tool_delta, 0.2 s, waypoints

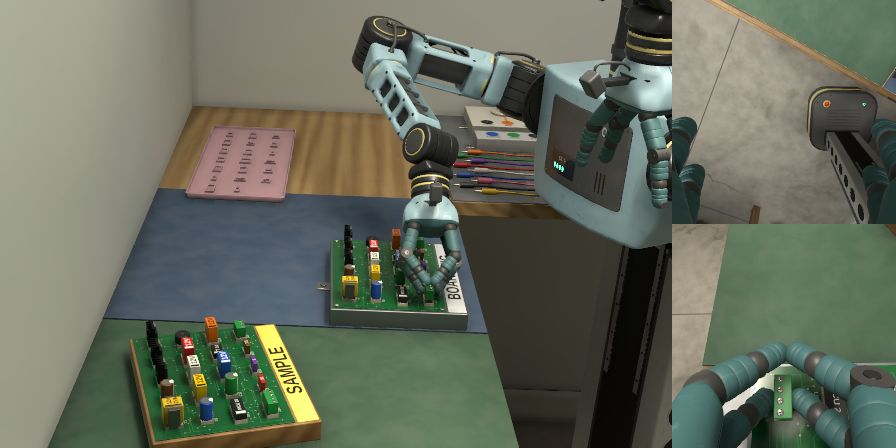R 172 688 1355, 0 71 -70, -100 0 0, 0, tips 19 -5 131, 19 8 130, -19 12 131, -19 -14 131. L 356 401 1082, 0 100 0, -44 0 90, 112, tips 19 66 131, 19 -66 131, -19 -66 131, -19 66 131. Base. Camera 755, 2 40 91, 100 -5 0

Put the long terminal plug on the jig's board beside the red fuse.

R497501503500500500501t500503499i500497499m500494498r500506498 L500500500500500500500 B500500500
